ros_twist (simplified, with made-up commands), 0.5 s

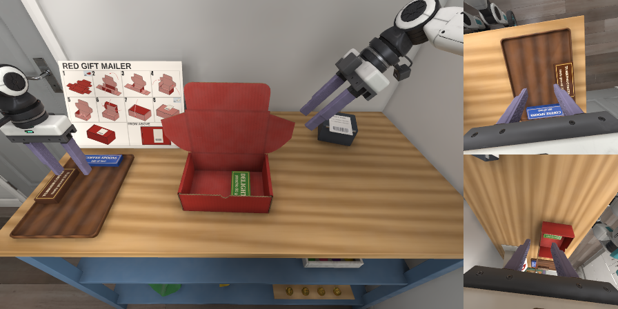R 603 -200 1070, 4 56 -83, -100 5 -1, 55. L 539 451 938, 0 0 -100, 0 100 0, 69. Base. Head 0 44. Camera 152 0 1370, 72 0 -69, 0 -100 0

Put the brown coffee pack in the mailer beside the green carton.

right_twist: {linear: {x: 0.000, y: 0.000, z: 0.000}, angular: {x: 0.00, y: 0.00, z: 0.00}}
right_gripper: {position: 0.055}
left_twist: {linear: {x: 0.001, y: 0.146, z: -0.030}, angular: {x: -0.01, y: 0.00, z: 0.01}}
left_gripper: {position: 0.069}
cmd_vel: {linear: {x: 0.000, y: 0.000}, angular: {z: 0.000}}
head: {pan: 0.00, tilt: 0.00}
